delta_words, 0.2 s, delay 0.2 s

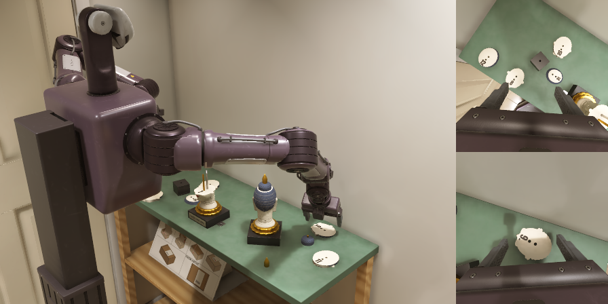R 282 900 1440, 20 87 46, 92 0 -40, 94. L -262 770 1671, 11 94 32, 94 0 -33, 90. Base. Camera 948, -1 41 91, 100 3 0

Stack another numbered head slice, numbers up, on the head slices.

R up 1 tipaway 0 L left 41 down 81 away 32 tipnear 3 cw 24 tipleft 2 B500500500
